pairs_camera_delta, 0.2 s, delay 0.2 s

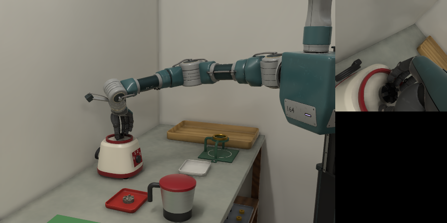R -195 92 1427, 1 97 24, 6 -24 97, 44, tips 15 18 124, 21 77 126, 3 77 125, -13 72 122, -28 75 110. Base. Camera 579, 0 -97 -23

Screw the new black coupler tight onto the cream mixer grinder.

position x=+1 y=+0 z=+1 rotation rx=-0.5 ry=-45.8 rz=-11.3 grip=+5 thumb thumb_x=+0 thumb_y=-3 thumb_z=+0 index index_x=+0 index_y=+2 index_z=+0 middle middle_x=+0 middle_y=+3 middle_z=+0 ring ring_x=+0 ring_y=+8 ring_z=+0 little little_x=+0 little_y=+6 little_z=+0 | base forward=+0 left=+0 turn_left=+0.0
